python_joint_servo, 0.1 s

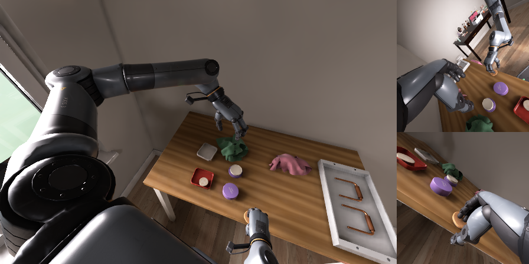R joints -22 25 -50 107 -52 -39 69, 373 -56 18, 28 5 -96, 94 17 29, 41, tips 17 1 123, 24 58 125, 6 58 125, -12 33 68. L joints 63 75 -59 107 131 -62 -68, 519 145 302, 4 -18 -98, 18 97 -17, 65, tips 16 -6 123, 27 -87 125, 6 -88 124, -13 -40 67. Torso joints 766. Camera 119 41 721, 59 35 -73, 52 -86 0
right.servo_j([-0.386, 0.437, -0.867, 1.867, -0.908, -0.680, 1.206])
right.gripper.move(0.041)
right.move_thumb(0.017, 0.001, 0.123)
right.move_index(0.024, 0.058, 0.125)
right.move_middle(0.006, 0.058, 0.125)
right.move_ring(-0.012, 0.033, 0.068)
left.servo_j([1.094, 1.317, -1.035, 1.860, 2.291, -1.076, -1.189])
left.gripper.move(0.065)
left.move_thumb(0.016, -0.006, 0.123)
left.move_index(0.027, -0.087, 0.125)
left.move_middle(0.006, -0.088, 0.124)
left.move_ring(-0.013, -0.040, 0.067)
torso.move(0.766)

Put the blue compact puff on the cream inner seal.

right.servo_j([-0.445, 0.436, -0.817, 1.797, -1.239, -0.552, 1.498])
right.move_middle(0.006, 0.057, 0.124)
right.move_ring(-0.013, 0.033, 0.068)
left.gripper.move(0.066)
left.move_index(0.027, -0.088, 0.125)
